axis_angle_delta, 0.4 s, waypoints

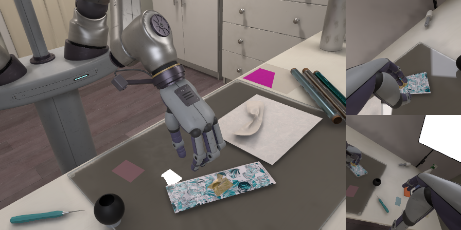R 565 -186 264, 0 0 -100, 99 -12 0, 106, tips 16 -12 136, 28 115 137, 5 116 138, -18 116 134. L 737 104 73, -1 -1 -100, -99 -13 1, 28, tips 17 -29 137, 24 -74 138, 5 -74 138, -14 -74 134. Camera 1111 -147 474, -72 43 -55, 55 83 -8

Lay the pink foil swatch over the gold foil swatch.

right position: 0.0 0.0 0.0; thumb: 0.0 0.0 0.0
left position: -10.5 -8.8 -1.4; rotation: 0.00 0.01 1.00 9.0; gripper: 2.8; thumb: 0.0 0.0 0.0; index: 0.0 0.0 0.0; middle: 0.0 0.1 0.0; ring: 0.0 0.1 0.0
